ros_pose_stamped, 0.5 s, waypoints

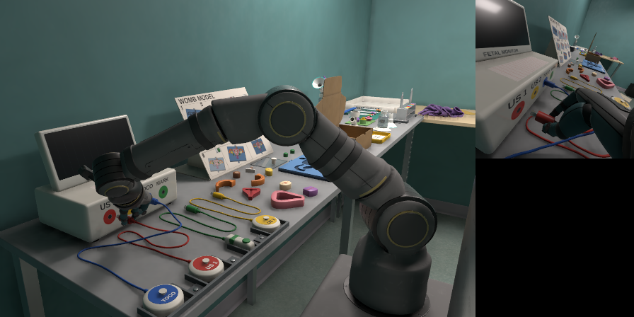R 589 126 61, 50 -3 -87, -5 -100 0, 5, tips 13 28 105, 13 52 106, 6 37 55. Base. Camera -9 642 431, 50 -82 -29, -85 -52 0
pose: {position: {x: 0.5893, y: 0.1256, z: 0.0610}, orientation: {x: 0.966, y: -0.024, z: 0.258, w: 0.008}}
gripper: {position: 0.0045}
thumb: {thumb_x: 0.0126, thumb_y: 0.0276, thumb_z: 0.1053}
index: {index_x: 0.0128, index_y: 0.0520, index_z: 0.1064}
middle: {middle_x: 0.0057, middle_y: 0.0374, middle_z: 0.0548}
base: {forward: 0.0000, left: 0.0000, turn_left: 0.000}

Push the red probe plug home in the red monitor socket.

pose: {position: {x: 0.6089, y: 0.1270, z: 0.0536}, orientation: {x: 0.965, y: -0.024, z: 0.260, w: 0.006}}
gripper: {position: 0.0000}
thumb: {thumb_x: 0.0132, thumb_y: 0.0370, thumb_z: 0.1031}
index: {index_x: 0.0148, index_y: 0.0417, index_z: 0.1041}
middle: {middle_x: 0.0057, middle_y: 0.0374, middle_z: 0.0550}
base: {forward: 0.0000, left: 0.0001, turn_left: 0.000}
